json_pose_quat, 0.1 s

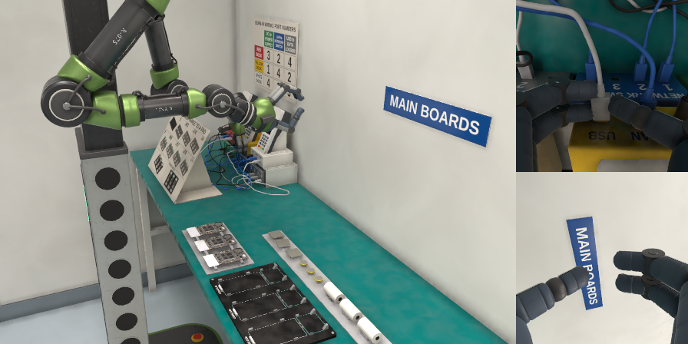R 386 -231 1263, 98 -4 20, -20 1 98, 21, tips 0 -20 129, 12 18 131, -12 19 131. L 462 453 891, 10 0 -100, 6 100 1, 8, tips 0 13 127, 12 -12 130, -12 -13 131. Base. Camera -188 -1300 1557, 36 85 -38, 92 -38 0
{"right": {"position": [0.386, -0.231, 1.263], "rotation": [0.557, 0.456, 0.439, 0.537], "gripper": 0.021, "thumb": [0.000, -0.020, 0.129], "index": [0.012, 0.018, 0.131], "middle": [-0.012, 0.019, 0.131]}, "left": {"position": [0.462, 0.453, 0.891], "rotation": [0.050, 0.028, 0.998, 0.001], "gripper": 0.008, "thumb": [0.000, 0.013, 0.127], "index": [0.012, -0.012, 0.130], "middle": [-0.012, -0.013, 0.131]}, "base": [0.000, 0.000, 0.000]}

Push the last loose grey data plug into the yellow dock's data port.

{"right": {"position": [0.387, -0.231, 1.263], "rotation": [0.557, 0.456, 0.440, 0.536]}, "left": {"position": [0.474, 0.456, 0.894], "rotation": [0.054, 0.024, 0.998, 0.000], "gripper": 0.000, "thumb": [0.000, 0.004, 0.122], "index": [0.012, -0.002, 0.125], "middle": [-0.012, -0.001, 0.124]}}
